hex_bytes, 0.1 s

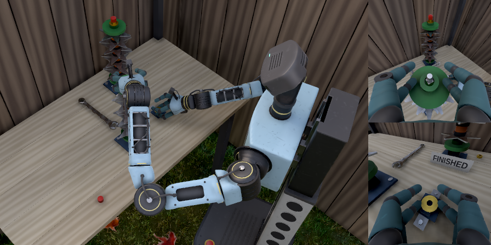R -39 1393 1157, -84 50 22, 25 0 97, 28, tips 19 -22 131, 19 22 131, -19 23 131, -19 -23 131. L -138 1057 1007, -23 50 83, 96 0 27, 54, tips 19 35 131, 19 -35 131, -19 -35 131, -19 35 131. Base. Camera 1429, 4 79 61, 100 -5 0

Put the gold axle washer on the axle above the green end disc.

89B7F57A8800800800BE68008008008008008008008008008008008007C67FE74C80080080084F800800800800800800800800800800800800800800800
